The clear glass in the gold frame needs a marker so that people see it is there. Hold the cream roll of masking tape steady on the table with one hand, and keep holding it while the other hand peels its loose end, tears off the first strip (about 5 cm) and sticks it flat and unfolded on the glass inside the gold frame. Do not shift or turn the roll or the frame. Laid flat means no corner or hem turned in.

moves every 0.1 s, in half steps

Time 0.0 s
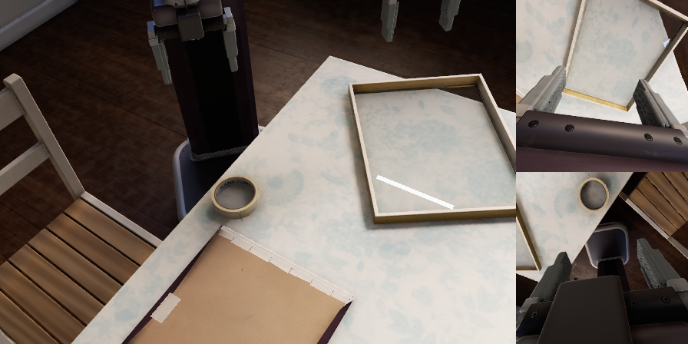C549 R466617407500600499402500482094e438516454 L558625437499600501598500519094e532515474

R497498501500500500460 L497498501500500500460
R497502501498500496460 L490500486500506500460
R497510501494500491460 L476504466498514499460
R497518498489500488471 L461508445498524499460
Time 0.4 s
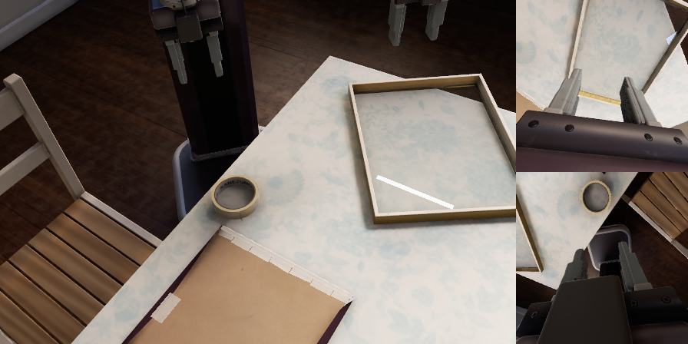C549 R466619407504600496402503482031e437516455 L554626432500600501599500512039e531516472

R496522495486500484500 L448510428498532499462
R497524493482500484500 L438514422498536499500
R498524492479500485500 L430514423498536499500
R498524492478500486500 L425514428498536499500
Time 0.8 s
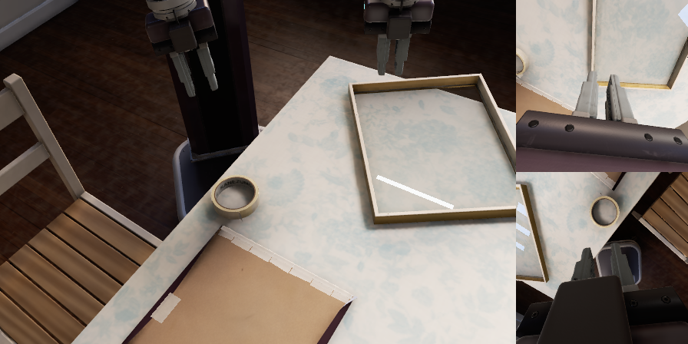C549 R466624405515597482403512480026e435516456 L541629415501600500599500486016e524522462

R496524491479500489500 L420514432498536499500
R496522488478500491500 L417516437496536500500
R496522488475500494500 L414516442496534500500
R494522487476500497500 L411516447497534501500
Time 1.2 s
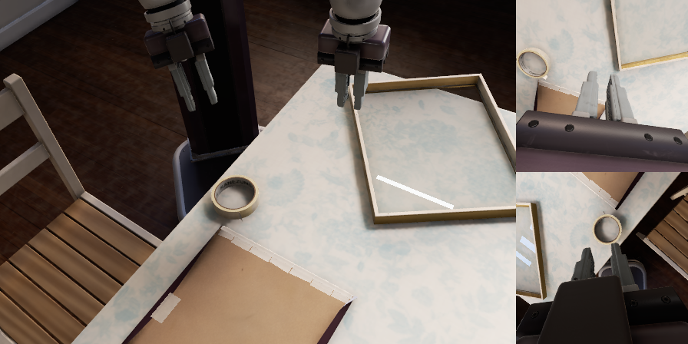C549 R466630402520592466403513478026e435518456 L523633401501600499592498460016e514529454

R496522488476500497500 L407516452497534501500
R496522488475500499500 L404516457498534499500
R493520489475500503500 L404516461498534499500
R492518490475498503500 L402516468497534501500
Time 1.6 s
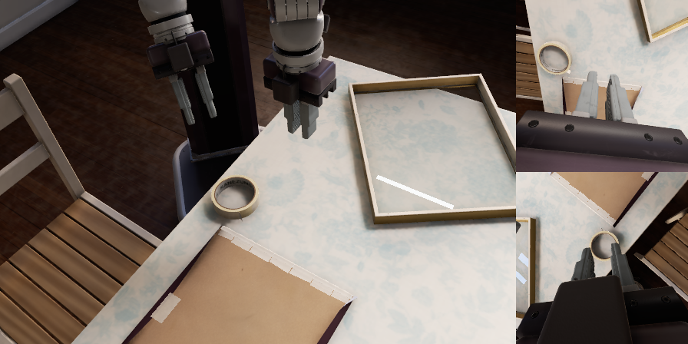C549 R464635399520584450403509476026e438522453 L503637391502600498579498438016e502536448

R491518492476498504500 L399516473497534501500
R494518491477498507500 L410514482497528501500
R494518494476498509500 L430512487497522501500
R493514496476498509500 L458506495498542499500
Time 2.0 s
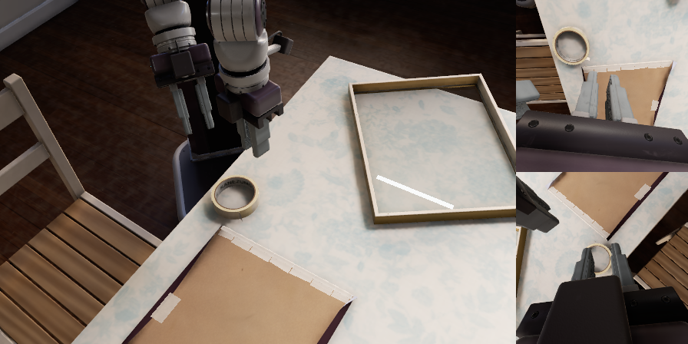C549 R463639397517575436404499473026e441528452 L486640387502600497563497423016e492543446

R494514499478498510500 L484502499499578497500
R498512499480498509500 L496498502499600497500
R497510501484498507500 L501498503501606498500
R499504502491498504500 L501498503500608496500
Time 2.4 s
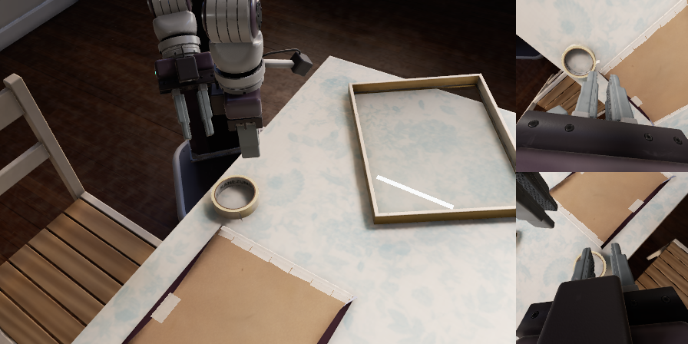C549 R462642396514568428404490472026e445535452 L485641387500600497504497400016e491543446

R499500502 L501498503500608496500
L499498502500608496500
L499498502500610496500
L501498503500610496500
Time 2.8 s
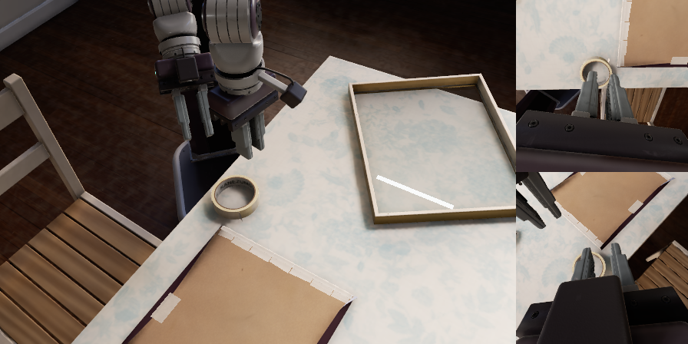C549 R462642396514567427405490472026e446535452 L485641387500600497423498437016e491544446

L501498503500608496500
L499496502499578497500
L499498502499536497500
hold
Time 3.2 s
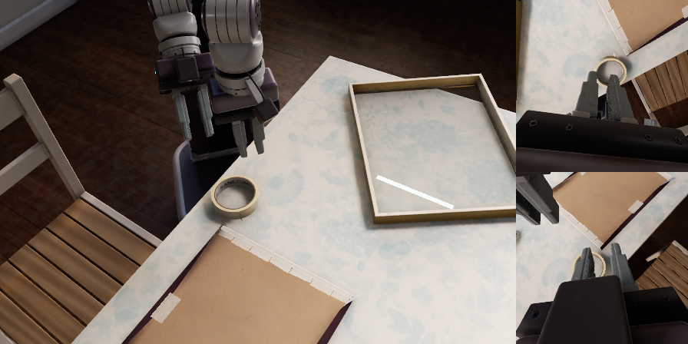C549 R462642396514567427405490472026e446535452 L485641387501600497402500478016e491543446

hold
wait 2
L501496503
R500498504 L500496504
L500496504
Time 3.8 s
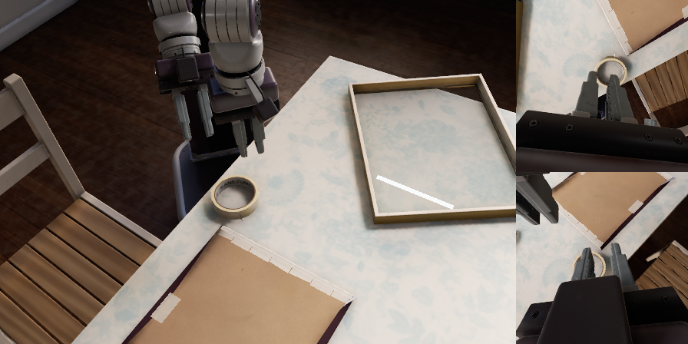C549 R462642396514567427405490472026e446535452 L485640387501600497402500478016e491543446

hold
hold
hold
R500502500 L499502502
R499512502e503516492 L499514502e501518498
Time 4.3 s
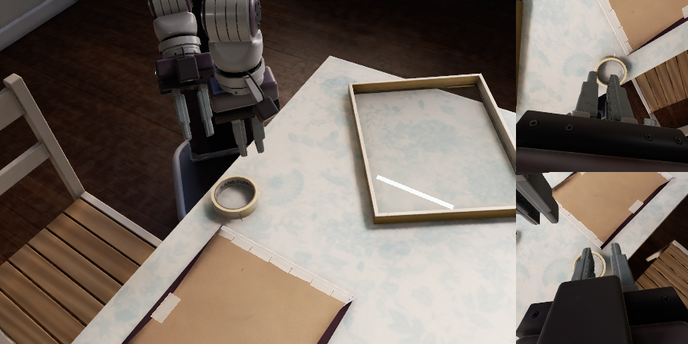C549 R462642397514567427405490472026e446536452 L485641387501600497402500478016e491543446

R499528502e503530492 L499528502e501530498
R499540502e504542493 L501538503e502538497
R499534502e503536495 L501534503e501536498
R501524503e498528499 L499526502e503530499
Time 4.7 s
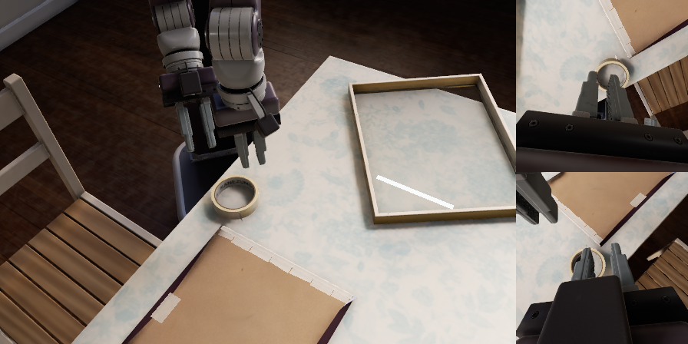C549 R462650396514567427405490472026e447543450 L485648387501600497402500478016e491550446

R501524503e497528501 L499524502e501530498
R501524503e498530499 L500526504e503530499
R499526502e501530498 L501528503e503532499
R500526500e499530497 L500526500e503530499
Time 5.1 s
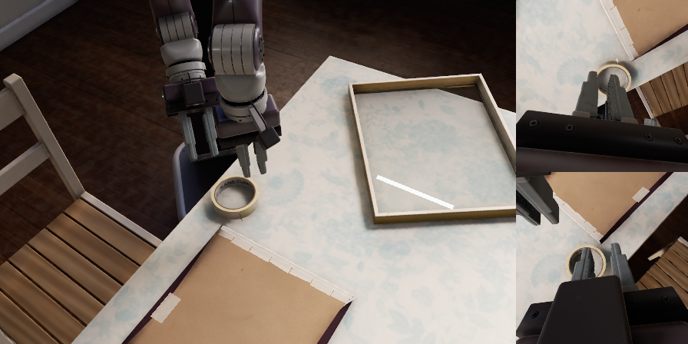C549 R462656397514567427405490472026e446549451 L485654387501600497402500478016e491556446

R499526502e499530497 L499524502e501528498
R499520502e501524498 L499520502e502526501
R499522502e501526498 L501522503e502528501
R501524503e497528501 L501524503e503528499
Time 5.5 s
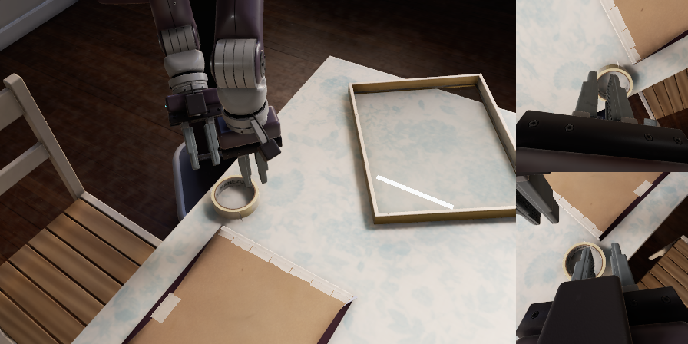C549 R462661396514567427405490472026e447554450 L485660387501600497402500478016e491562446

R501526503e497528501 L499524502e501528498
R499524502e498528499 L499524502e500528500
R499524502e499526497 L499524502e502530501
R499524502e499528497 L499526502e502530501
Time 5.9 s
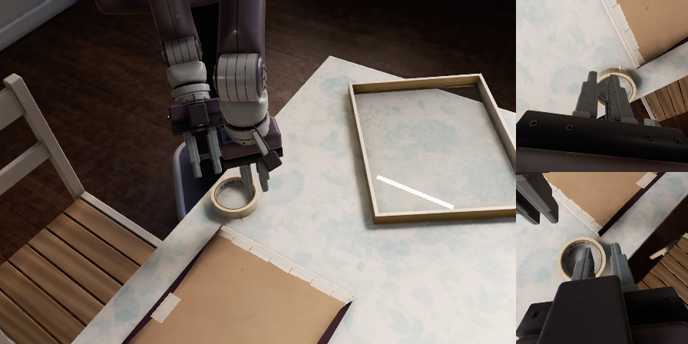C549 R462667397514567427405490472026e446560451 L485666387501600497402500478016e491568446

R499524502e498528499 L501524503e503528499
R499516502e497520501 L501516503e502522501
Re496510502 Le502512501
hold
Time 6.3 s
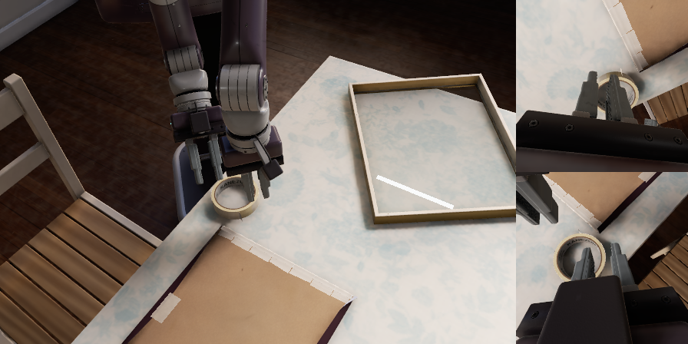C549 R462671397514567427405490472026e446564451 L485670387501600497402500478016e491572446

Re499502497 Le502504501
L499498502
hold
R501502498 L496502500
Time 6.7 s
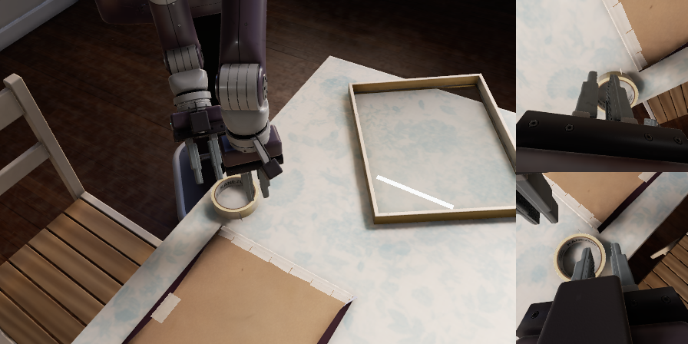C549 R462671397514567427405490472026e446564451 L485669387501600497402500478016e491572446

R503510492 L487510494
R504518486 L477516488
R504524482 L470522484499500502500
R502530485 L468528483
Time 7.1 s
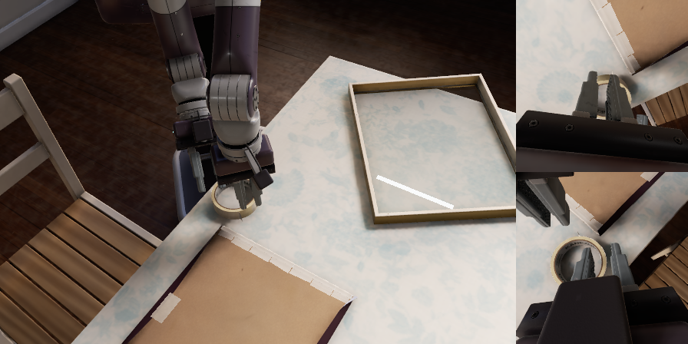C549 R463675393514567427405490472026e446568449 L481673385501600497402500478016e489578445

R503532492 L471532487
R502528497 L479538492
R500520500 L491542499
R501512503 L499538502
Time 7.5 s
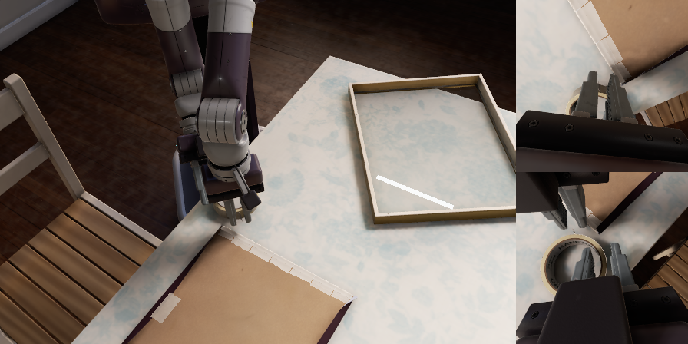C549 R463681392514567427405490472026e447574447 L476681383500600497402500478016e486588443

R501504503 L501526503
L501514503
hold
hold
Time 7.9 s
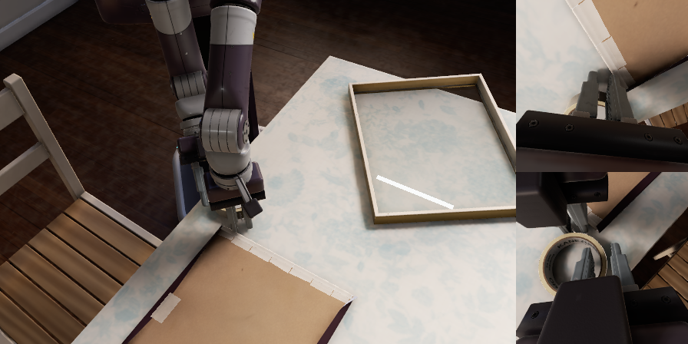C549 R463682392514567427405490472026e447575447 L476686383500600497402500478016e486591443

hold
R499498502500500500474 L499498502500500500484
hold
hold
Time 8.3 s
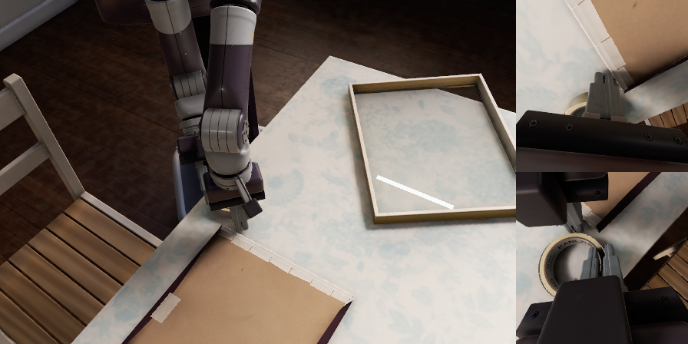C549 R463682392514567427405490472010e447575447 L476686383500600497402500478001e486591443

hold
R502498501
hold
L498498499498500499500
L492496495496500500500
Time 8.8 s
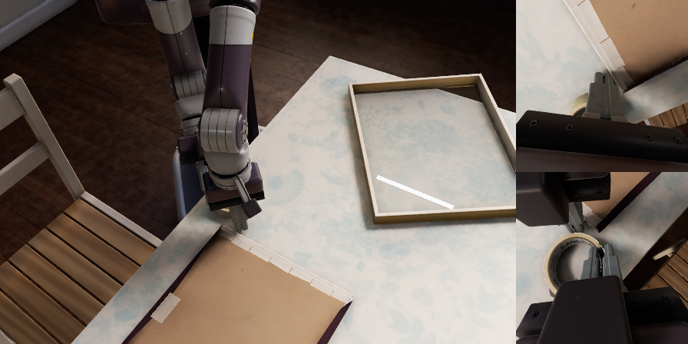C549 R463682392514567427405489472009e447575447 L476685382501600496402500478001e486592443

L483492489494500499500
L479490485492500497500
L477490484491500499500
L477490484491500499500
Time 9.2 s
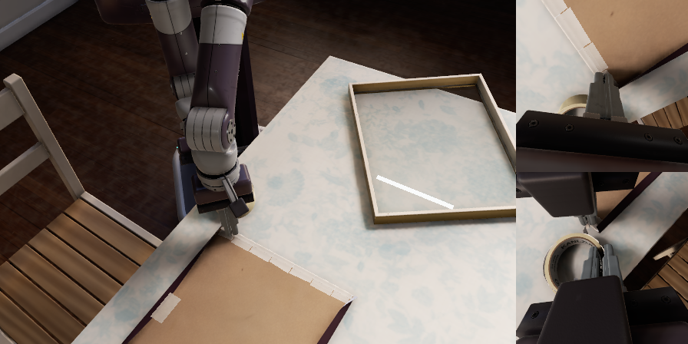C549 R463682392514567427405490472008e447575447 L471684378502600490402499478001e483592443

L478490482489500498500
L480490478489500498500
L485490474488500497500
L490490470486500496500
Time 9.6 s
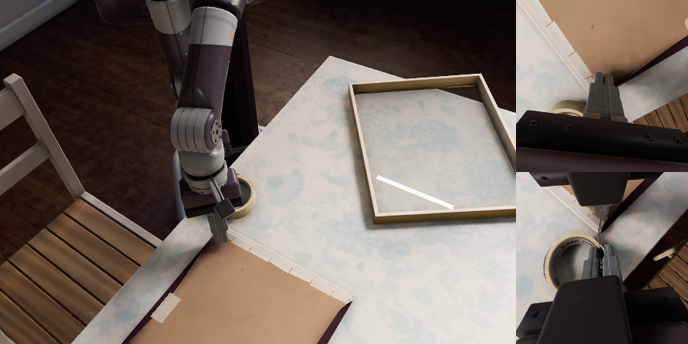C549 R463681391514566426404490472008e447575447 L467683374504598483402500478001e480594444

L495488466485500498500
L498488461482500498500
L502488463482500498500
L501486472
